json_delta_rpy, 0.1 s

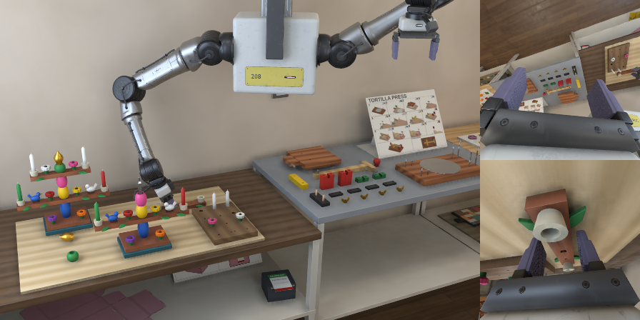R 118 -404 41, -19 32 -93, -87 -49 1, 49. L 405 414 719, 0 0 -100, 0 -100 0, 94. Base. Camera 1999 90 1037, -92 -10 -39, -11 99 0

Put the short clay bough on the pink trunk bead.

{"right": {"position": {"x": -0.1, "y": 0.3, "z": -1.2}, "grip": 0.28}}
